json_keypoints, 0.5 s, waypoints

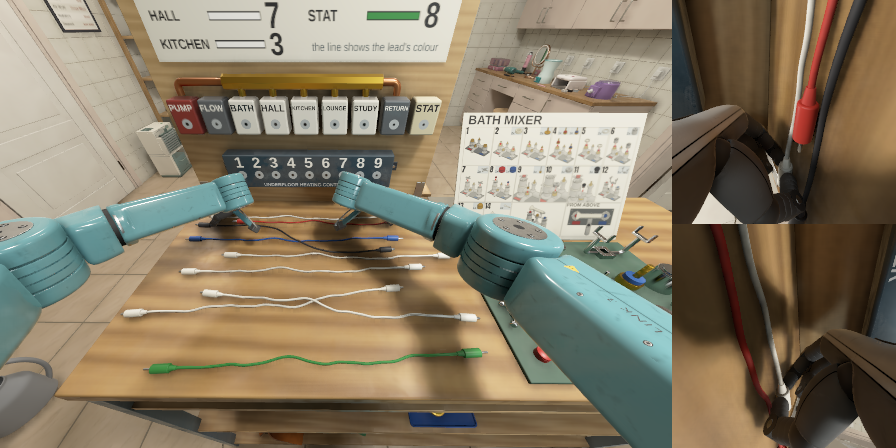R 691 -163 2, -5 -70 -71, 100 -4 -3, 3, tips 17 34 107, 18 60 108, 6 44 74. L 691 342 2, -2 71 -71, -100 0 3, 3, tips 17 -33 106, 18 -59 108, 6 -43 75. Base. Head 0 41. Camera 197 0 413, 75 0 -66, 0 -100 0
{"right": {"points": [696.9, -78.8, 87.0, 679.1, -162.8, 2.4, 702.0, -163.8, 1.7], "thumb": [16.8, 33.7, 106.6], "index": [18.4, 59.7, 107.6], "middle": [6.1, 43.5, 74.2]}, "left": {"points": [692.8, 257.4, 87.0, 679.2, 342.2, 2.4, 702.2, 342.2, 1.8], "thumb": [17.2, -33.4, 106.5], "index": [18.1, -59.4, 107.9], "middle": [6.1, -43.4, 74.5]}, "base": [0.0, 0.0, 0.000], "head": [0.001, 0.722]}

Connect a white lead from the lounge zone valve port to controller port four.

{"right": {"points": [686.4, -79.4, 118.1, 669.3, -163.5, 33.6, 689.6, -164.4, 32.9], "thumb": [18.4, 39.1, 103.9], "index": [19.2, 53.1, 105.3], "middle": [6.2, 43.6, 69.6]}, "left": {"points": [684.8, 258.4, 119.2, 672.4, 343.3, 34.7, 692.4, 343.3, 34.1], "thumb": [18.5, -37.6, 104.0], "index": [19.3, -53.5, 105.7], "middle": [6.2, -43.5, 69.1]}}
